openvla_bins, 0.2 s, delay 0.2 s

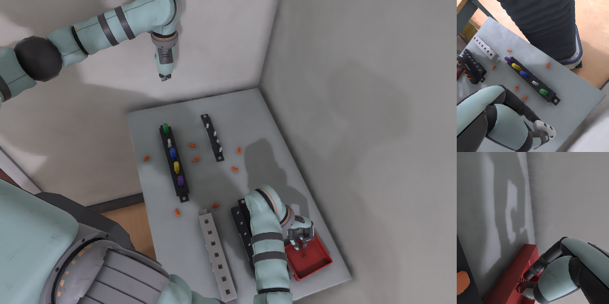R 195 249 852, 16 91 38, 92 -28 27, 0, tips 13 28 104, 14 46 106, 5 36 61. L -182 -224 894, -21 3 98, -18 -98 -1, 5, tips 13 -27 104, 13 -51 105, 6 -38 53. Base. Camera 865, 9 -52 -85

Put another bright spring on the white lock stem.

127 119 118 129 127 126 21 128 127 128 127 131 128 128 128 128 128 128 128 128 128 128 0 128 128 128 128 128 128 128 128 128 128 128 128
